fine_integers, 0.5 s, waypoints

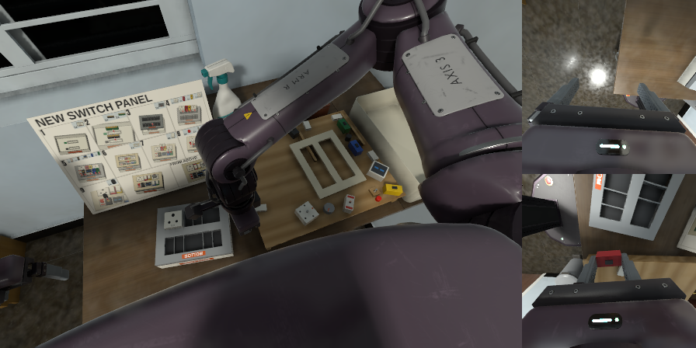R 317 -45 125, 0 0 -100, 99 12 0, 44. L 332 422 126, 0 0 -100, 0 -100 0, 110. Base. Head -20 60. Camera 117 -21 697, 47 -17 -87, -34 -94 0
31710,-4538,12471,20790,23539,-85,4388,33206,42161,12614,31402,-3,-34,11000,0,0,0,-3483,10487

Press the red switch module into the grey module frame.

39404,8039,11293,23970,20360,33,3389,33231,42143,12650,31409,-2,-33,11000,-23,4,-1,-3474,10487
